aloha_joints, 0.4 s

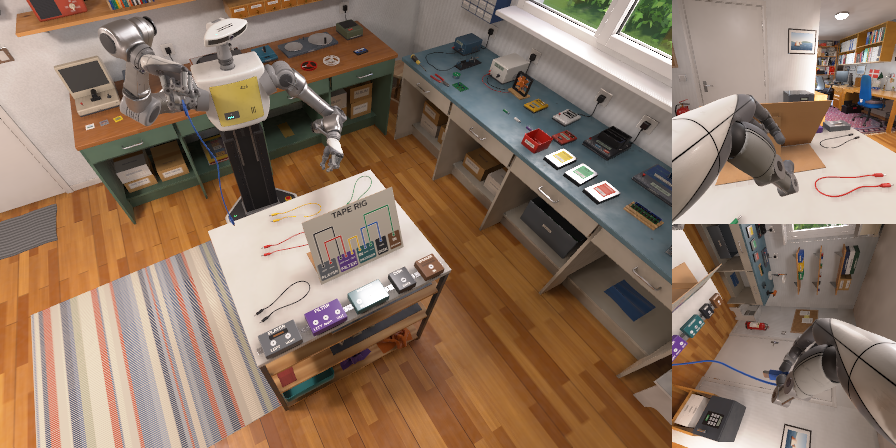R joints 109 46 -25 62 78 -89 -56, 741 -208 820, 78 -7 -62, 13 99 5, 0, tips 18 42 122, 20 60 124, 7 49 68, -11 47 60. L joints 3 41 -6 138 31 -55 58, 562 252 248, 39 -59 -71, -92 -16 -37, 14, tips 16 -29 122, 18 -72 124, 7 -47 80, -11 -44 71. Torso joints 798. Base. Camera 1685 -165 1408, -56 23 -79, 40 92 -2
[0.048, 0.717, -0.113, 2.417, 0.543, -0.967, 1.012, 0.14, 0.016, -0.029, 0.122, 0.018, -0.072, 0.124, 0.007, -0.047, 0.080, -0.011, -0.044, 0.071, 1.898, 0.808, -0.438, 1.081, 1.363, -1.560, -0.973, 0.00, 0.018, 0.042, 0.122, 0.020, 0.060, 0.124, 0.007, 0.049, 0.068, -0.011, 0.047, 0.060, 0.798, 0.000, 0.000, 0.000]

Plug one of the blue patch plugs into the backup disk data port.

[0.048, 0.718, -0.113, 2.417, 0.545, -0.967, 1.012, 0.14, 0.016, -0.029, 0.122, 0.018, -0.072, 0.124, 0.007, -0.048, 0.081, -0.011, -0.044, 0.071, 1.894, 0.809, -0.440, 1.090, 1.356, -1.555, -0.969, 0.00, 0.017, 0.051, 0.118, 0.021, 0.049, 0.118, 0.007, 0.049, 0.067, -0.011, 0.047, 0.059, 0.798, 0.000, 0.000, 0.000]
